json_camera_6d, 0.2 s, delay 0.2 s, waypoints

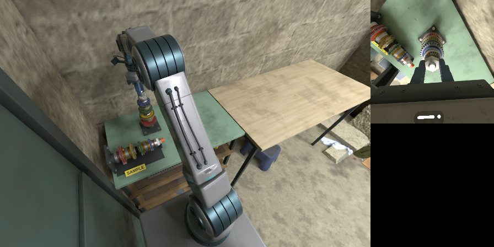R -218 -159 761, 0 66 76, 15 -75 65, 29. Camera 746, 0 -66 -75
{"arm": {"position": [-0.218, -0.159, 0.761], "rotation": [-0.989, -0.111, 0.095, 0.146, -0.747, 0.649], "gripper": 0.029}}

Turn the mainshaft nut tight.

{"arm": {"position": [-0.218, -0.159, 0.761], "rotation": [-0.991, -0.104, 0.088, 0.136, -0.748, 0.649], "gripper": 0.045}}
